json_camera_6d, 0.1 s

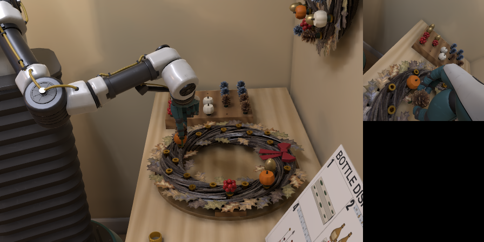R -1 22 1237, 7 88 47, 3 -47 88, 27, tips 15 26 124, 23 67 125, 6 68 125, -10 42 56, -22 41 51. Base. Camera 721, -6 -88 -47
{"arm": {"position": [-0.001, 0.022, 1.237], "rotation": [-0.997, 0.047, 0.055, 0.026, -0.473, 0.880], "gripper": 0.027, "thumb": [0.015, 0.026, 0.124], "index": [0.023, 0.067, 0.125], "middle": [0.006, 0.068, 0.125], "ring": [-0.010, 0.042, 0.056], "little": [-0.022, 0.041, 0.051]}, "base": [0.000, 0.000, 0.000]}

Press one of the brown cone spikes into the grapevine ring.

{"arm": {"position": [-0.028, 0.049, 1.193], "rotation": [-0.992, 0.106, -0.072, -0.113, -0.468, 0.876], "gripper": 0.012, "thumb": [0.016, 0.042, 0.120], "index": [0.022, 0.060, 0.124], "middle": [0.006, 0.061, 0.123], "ring": [-0.011, 0.042, 0.056], "little": [-0.021, 0.041, 0.051]}, "base": [0.000, 0.000, 0.000]}
